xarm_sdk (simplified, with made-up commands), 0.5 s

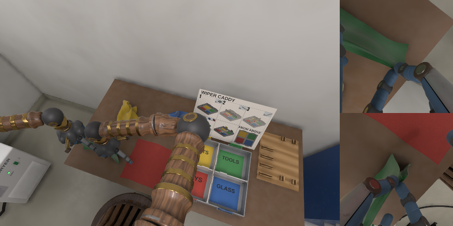R 438 122 120, 0 0 -100, -97 24 0, 0, tips 0 -8 180, 115 0 177, 0 10 179, -116 0 177. L 439 327 118, 0 0 -100, -97 24 0, 0, tips 0 8 179, 124 0 174, 0 -9 179, -116 0 177. Base. Camera 257 -259 1090, 45 15 -88, 31 -95 0
right.set_servo_cartesian([438.0, 122.1, 119.7, -179.9, 0.1, -104.0])
right.set_gripper_position(0)
right.move_thumb(0.0, -7.6, 180.3)
right.move_index(115.1, -0.2, 177.1)
right.move_middle(0.1, 10.0, 179.4)
right.move_ring(-115.9, -0.1, 176.8)
left.set_servo_cartesian([438.8, 327.1, 118.1, 179.8, 0.1, -104.0])
left.set_gripper_position(0)
left.move_thumb(0.0, 8.3, 179.1)
left.move_index(123.6, 0.0, 174.4)
left.move_middle(-0.3, -9.0, 178.6)
left.move_ring(-115.6, 0.0, 176.9)
base.move(0.0, 0.0, 0.0)

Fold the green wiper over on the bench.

right.set_servo_cartesian([411.7, 122.0, 140.0, -179.9, -0.1, -104.0])
right.move_thumb(0.0, 25.4, 155.8)
right.move_index(115.2, -0.2, 177.0)
right.move_middle(0.1, -33.6, 143.2)
right.move_ring(-115.7, -0.1, 176.9)
left.set_servo_cartesian([410.1, 327.0, 138.6, 179.6, 0.0, -104.0])
left.set_gripper_position(1)
left.move_thumb(0.0, -22.7, 156.3)
left.move_index(128.9, 0.0, 170.4)
left.move_middle(-0.2, 30.6, 144.2)
left.move_ring(-115.2, 0.0, 177.0)
base.move(0.0, -0.1, 0.0)
